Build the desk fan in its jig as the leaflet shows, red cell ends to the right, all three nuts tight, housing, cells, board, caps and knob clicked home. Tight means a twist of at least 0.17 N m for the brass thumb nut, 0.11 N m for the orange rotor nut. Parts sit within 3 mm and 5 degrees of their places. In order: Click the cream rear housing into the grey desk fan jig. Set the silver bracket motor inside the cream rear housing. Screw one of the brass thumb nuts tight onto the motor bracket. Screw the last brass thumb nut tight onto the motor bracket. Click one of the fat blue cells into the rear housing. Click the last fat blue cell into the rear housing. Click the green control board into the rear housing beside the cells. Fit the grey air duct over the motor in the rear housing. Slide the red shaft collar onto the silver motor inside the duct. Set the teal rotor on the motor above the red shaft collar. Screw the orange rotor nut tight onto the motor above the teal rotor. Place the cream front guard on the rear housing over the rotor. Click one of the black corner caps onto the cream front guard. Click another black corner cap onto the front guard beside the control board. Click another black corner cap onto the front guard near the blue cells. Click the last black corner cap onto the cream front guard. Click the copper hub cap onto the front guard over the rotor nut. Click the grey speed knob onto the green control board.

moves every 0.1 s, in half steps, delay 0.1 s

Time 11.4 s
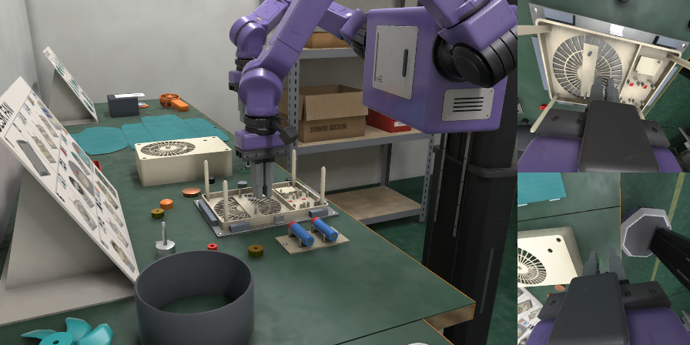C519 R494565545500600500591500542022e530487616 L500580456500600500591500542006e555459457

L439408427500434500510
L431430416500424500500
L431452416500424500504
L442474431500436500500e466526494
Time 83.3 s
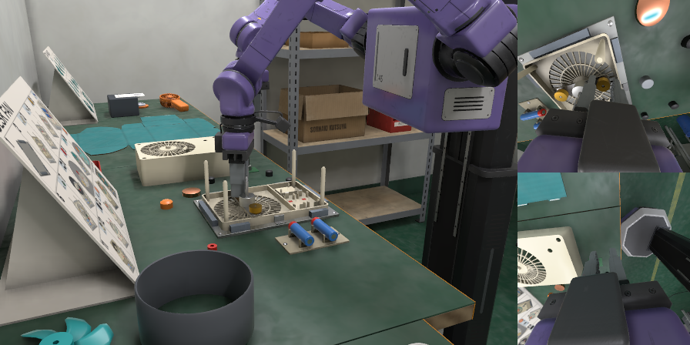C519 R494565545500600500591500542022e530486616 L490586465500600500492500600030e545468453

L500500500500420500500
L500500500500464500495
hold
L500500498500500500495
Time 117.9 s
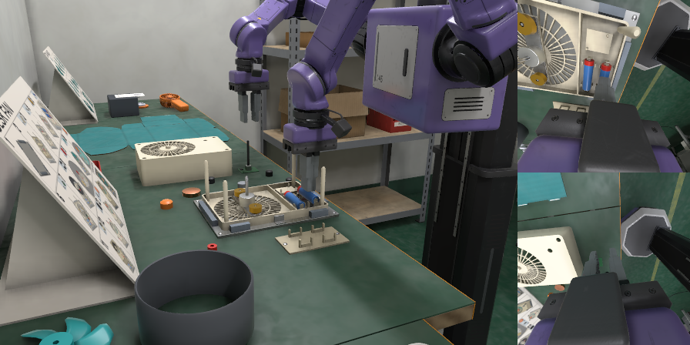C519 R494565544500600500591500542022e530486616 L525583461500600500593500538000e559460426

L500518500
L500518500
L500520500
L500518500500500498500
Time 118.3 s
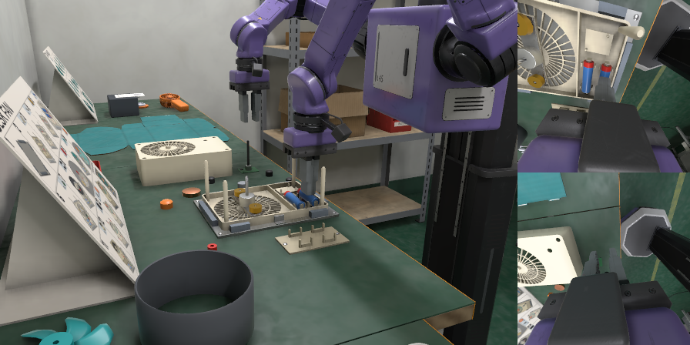C519 R494565545500600500591500542022e530486616 L524585461499600500593501538000e558461427

L500518500
L500508500e494508492
L500500500
L500498500
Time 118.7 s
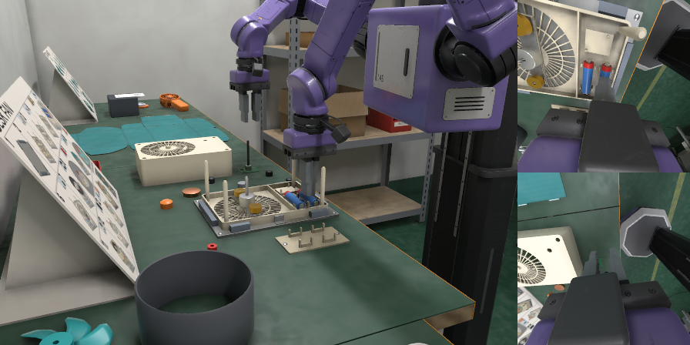C519 R494565545500600500591500542022e530486616 L524585461500600500593500538000e558461427

hold
L502498500
hold
hold
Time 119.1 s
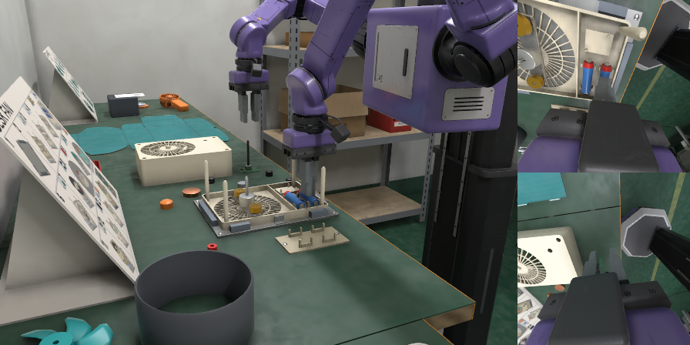C519 R494565545500600500591500542022e530486616 L525585461500600500593500538000e558461426

R501508494 L498478500
R502514490 L498454500
R503520486 L500420500
R503518486 L501400494500500500510
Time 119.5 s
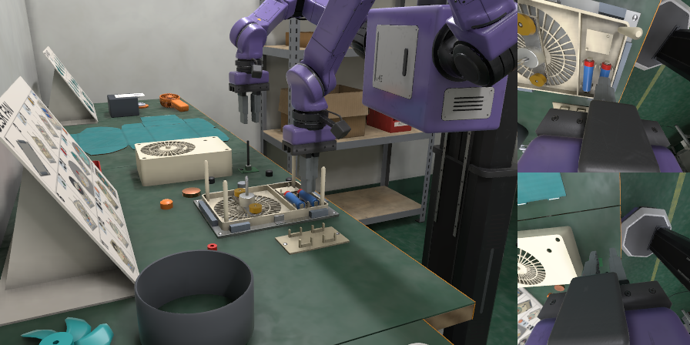C519 R494567544500600500591500542022e529487615 L524580461500600500593500538000e563459423

L501406478500498500506
L497428458500496500497
L496460437500494500500e552504450
L494482427500494500504e542512452
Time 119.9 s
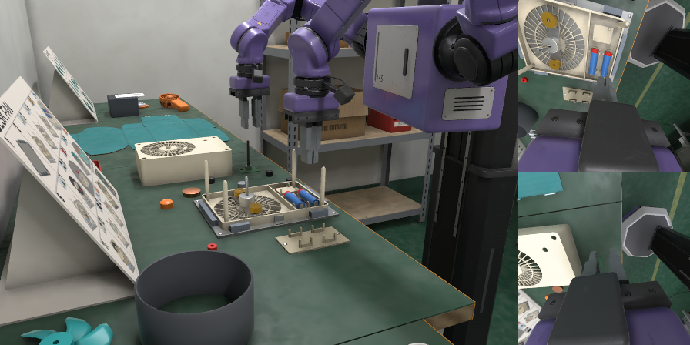C519 R494569542500600500591500542022e528487614 L524565457499600500592500539004e576456416

L494496427498494500500e532516458
L496500429498494500504e526514465
R500500500 L494502419498492500500e531516462
L493502398500490500503
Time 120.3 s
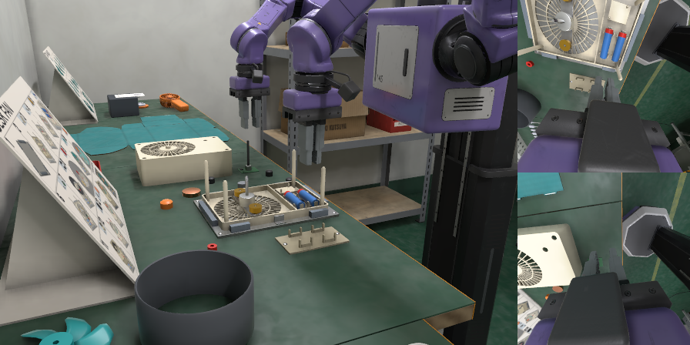C519 R494569542500600500591500542022e528487614 L523564444500600500591500542009e581458408

L491504377500488500500
L491504369498486500503
L491504367498486500500e538530459
L490504366498488500503e534532461
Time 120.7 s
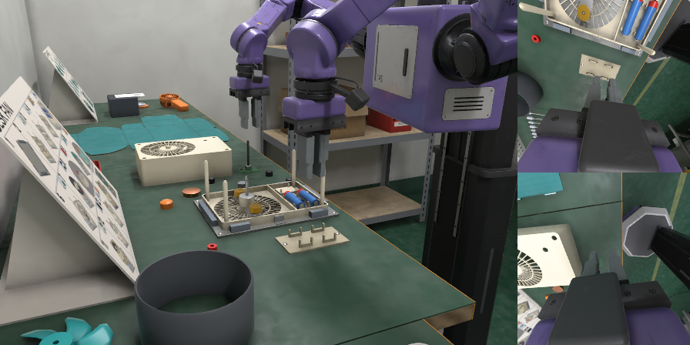C519 R494569542500600500591500542022e528487614 L522564424500600501587500549015e589463400

L490502366498488500500e529534462
L490502364498488500500e522532468
L490502366498486500500e514532473
L490504373498488500504e508532475
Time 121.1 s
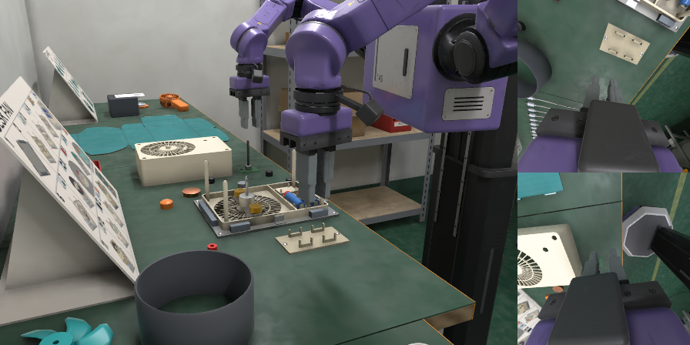C519 R494569542500600500591500542022e528487614 L520565401500600501583500555018e594470394

L492502393498490500500e503526480
L495502421498492500500
L496500454
hold
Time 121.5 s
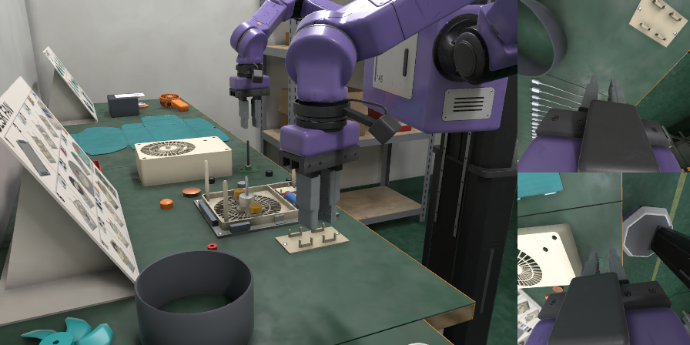C519 R494569542500600500591500542022e528487614 L519565383500600501580499560022e594473391

hold
L500500500
hold
R500500498
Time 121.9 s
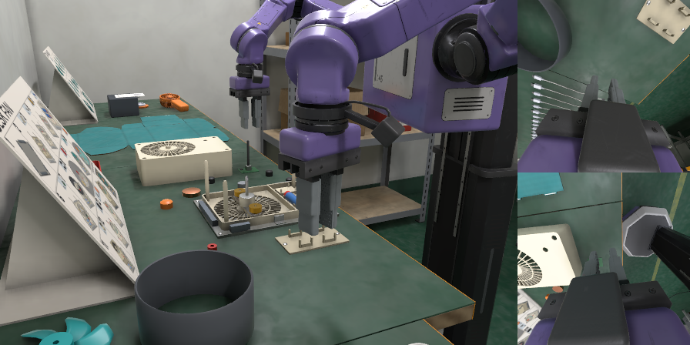C519 R494569542500600500591500542022e528487614 L519565382500600500580500560022e594474391

R499500485
R499498469
R497498442
R495496421
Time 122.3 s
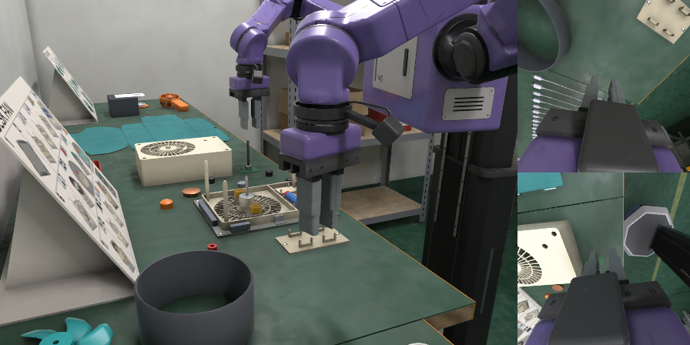C519 R494569538500600500591500542022e525486610 L519565382500600500580500560022e594473391

R496498411
R495498413
R497502432
R499504452
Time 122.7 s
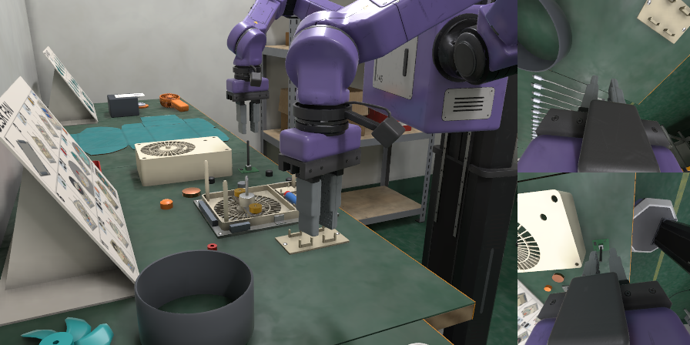C519 R493569523500600501591499542022e519485597 L519565382500600500580500560022e594473391

hold
hold
R500500498
hold
hold
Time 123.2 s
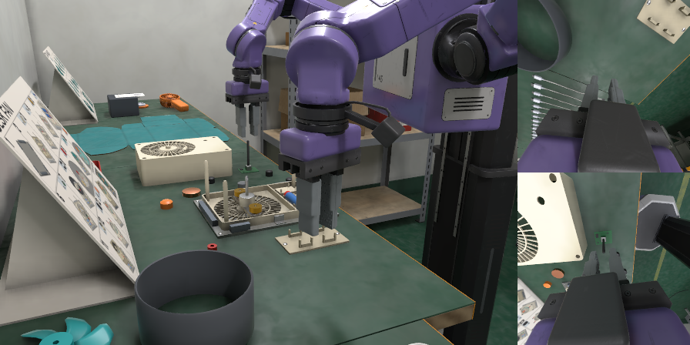C519 R493569520500600500591500542022e517486595 L519565382500600500580500560022e594473391

R500518500
R500540500
R500562502498500500500
R500572502
R500572502
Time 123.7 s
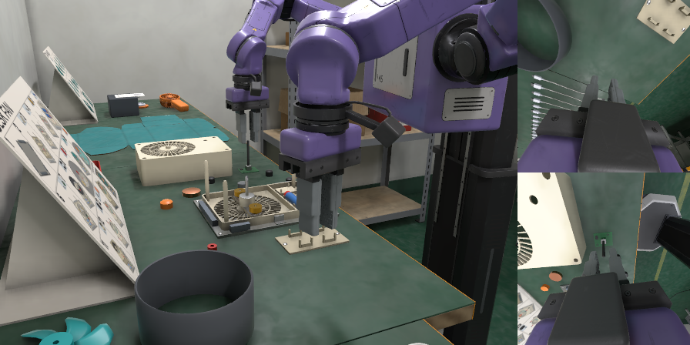C519 R493576520500600500591500542022e515490594 L519565382500600500580500560022e594473391

R500564500
R500548500
R500532500
R500516500
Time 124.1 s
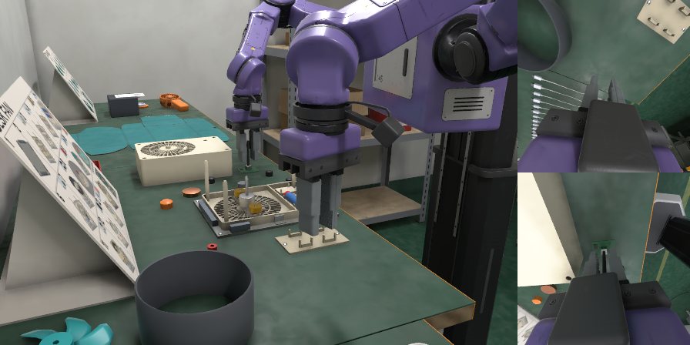C519 R493587520500600500591500542022e513494592 L519565382500600500580500560022e594473391

hold
hold
R500500500500500500478
hold
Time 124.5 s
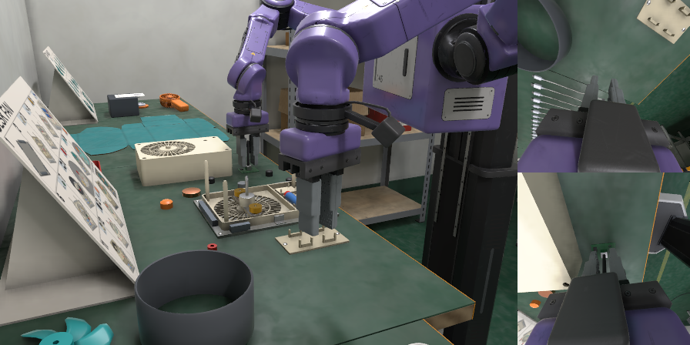C519 R493588520500600499591500542022e513495592 L519565382500600500580500560022e594473391

hold
hold
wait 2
R502480498
R503458495
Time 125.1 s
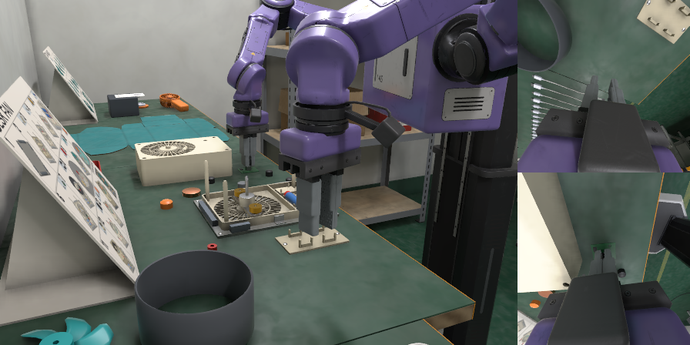C519 R493587520500600500591500542005e513494592 L519565382500600500580500560022e594473391

R508428481
R517410463
R528408439500498500500
R539416419
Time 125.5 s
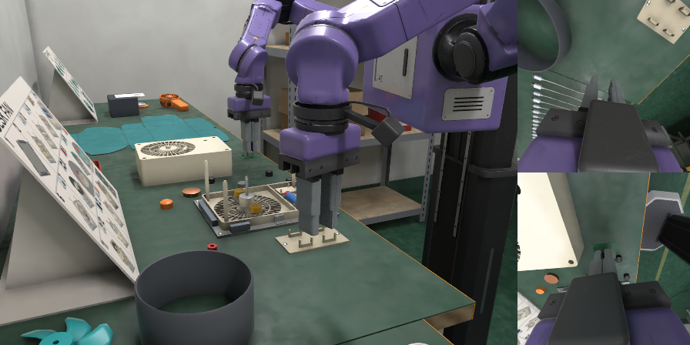C519 R495574514500600499591500542005e515488590 L519565382500600500580500560022e594473391

R544428405
R545434402500498500500
R546434400
R547438400500498500500
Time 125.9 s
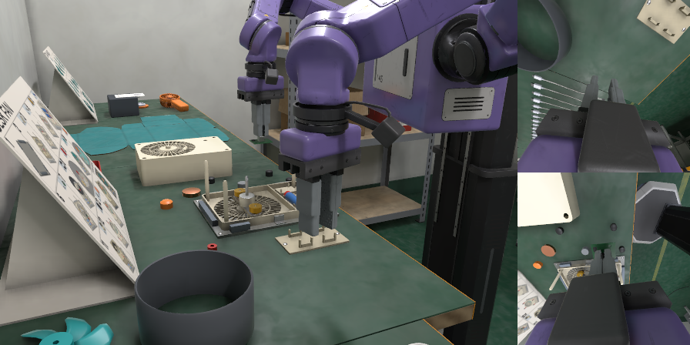C519 R503561498500600500590500543005e515482578 L519565382500600500580500560022e594473391

R547448404
R541460411500498500500
R533476428
R525490444
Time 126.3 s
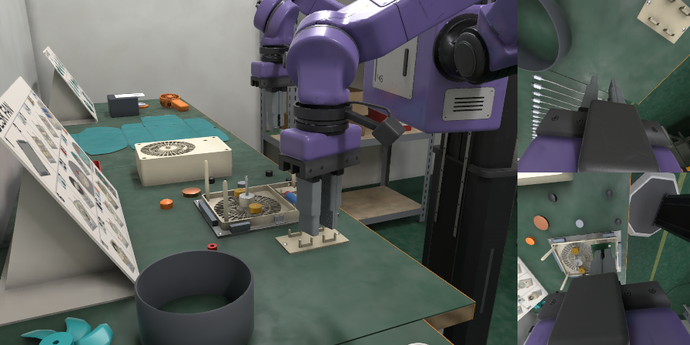C519 R510554482500600500590500544005e517480563 L519565382500600500580500560022e594473391

R521514453
R520536457
R515562469
R508582483
